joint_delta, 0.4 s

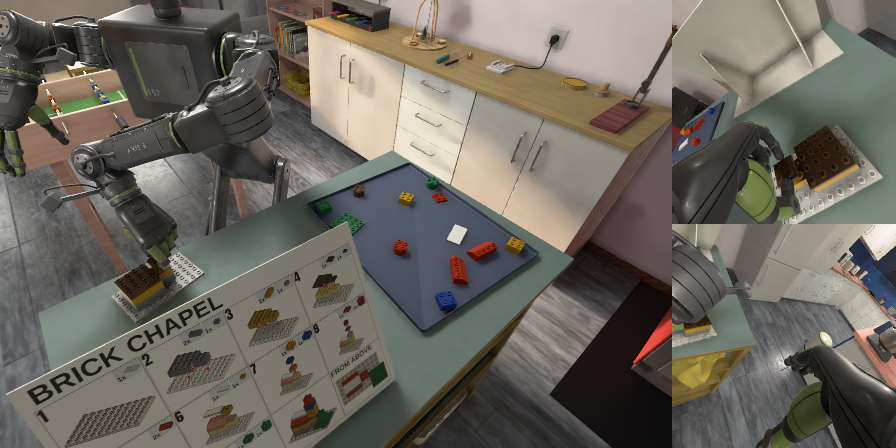R joints 109 47 -87 137 -106 92 -91, 379 -132 226, 0 0 -100, 100 0 0, 96, tips 15 -12 123, 21 106 124, 4 106 125, -13 107 122, -28 104 102. L joints 96 20 -111 103 71 -101 147, 467 129 63, 0 0 -100, -43 -90 0, 16, tips 17 -26 107, 18 -67 108, 6 -45 63, -10 -42 56, -22 -42 51. Torso joints 420. Base. Camera 859 588 626, -71 -16 -69, -22 98 1

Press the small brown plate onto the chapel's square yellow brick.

R500501501500501500500500 L489499495497488507505485t500493497i501509496m500500500r499500501l500500500 B500500500
